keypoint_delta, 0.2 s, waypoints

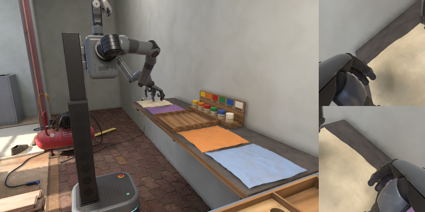R -22 364 1647, 1 100 -1, 93 -1 38, 54, tips 16 11 124, 27 82 125, 6 82 125, -13 40 67. L -90 361 1816, 1 100 0, -93 1 -37, 54, tips 17 -12 124, 27 -82 125, 6 -82 125, -13 -40 67. Base. Camera 1218, 0 25 97, 100 1 0

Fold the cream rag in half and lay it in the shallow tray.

R500501500496499498505499502t500500500i500499500m500499500r500500500 L500501500504500502496500499t500500500i500499500r500500500 B500500500
